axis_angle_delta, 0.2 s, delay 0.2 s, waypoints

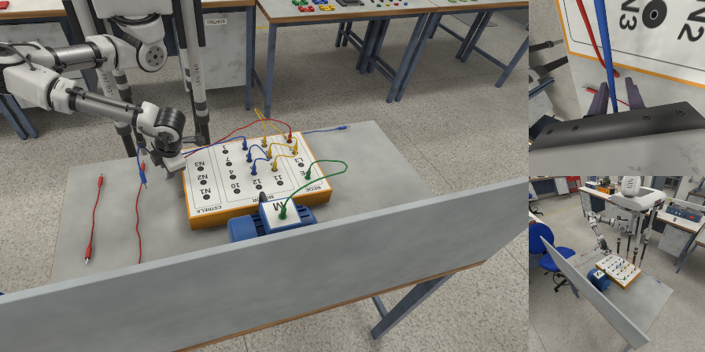R 528 2 56, -28 -16 -95, 89 33 -32, 30. Base. Camera 1209 63 746, -63 23 -74, 29 96 5

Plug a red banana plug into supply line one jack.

position: 0.4 -0.8 0.0; rotation: -0.09 -1.00 0.01 0.9
base: 0.0 -0.1 0.0
